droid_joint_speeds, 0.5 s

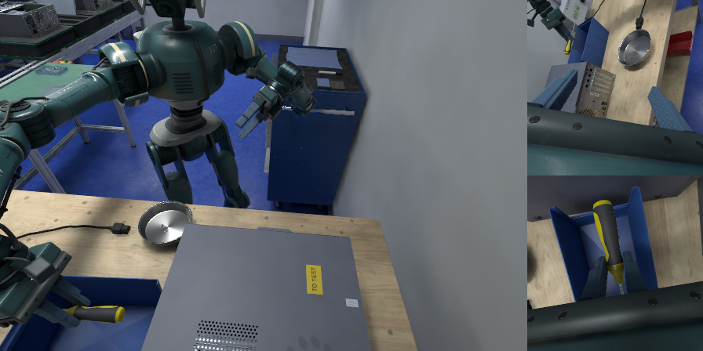R joints 98 57 -98 39 -67 79 -68, 583 -538 1071, 33 24 -91, 73 -67 9, 23. L joints 54 23 -39 113 85 -74 102, 412 -45 1157, 4 -87 -50, -48 42 -77, 100. Torso joints 448. Camera 927 -429 1576, -54 50 -68, 65 76 4

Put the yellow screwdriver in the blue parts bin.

[-0.12, 0.00, 0.01, 0.02, 0.02, -0.10, -0.03, 0.99, 0.00, 0.00, 0.00, 0.00, 0.00, 0.00, 0.00, 0.09, 0.000]
